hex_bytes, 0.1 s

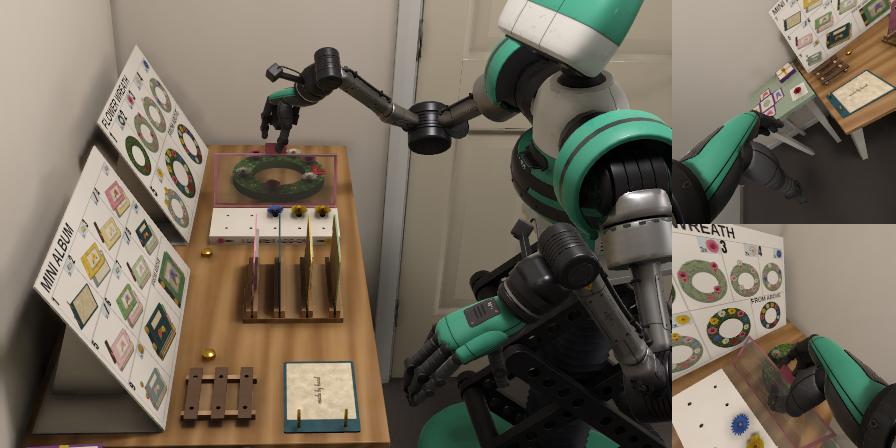R -106 763 1598, -24 96 -11, -48 -2 88, 34, tips 15 13 124, 15 81 125, 7 44 74, -10 41 66, -21 39 60. L 176 717 816, 0 100 0, 99 0 11, 96, tips 15 12 123, 21 -106 124, 4 -106 125, -13 -107 122, -28 -104 102. Base. Camera 924, 2 52 86, 100 -3 0

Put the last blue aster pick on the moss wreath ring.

81A7158A97EF86D857A32800800800800800800800800800800800800800800800800800800800800800000800800800800800800800800800800800800800800800800800800
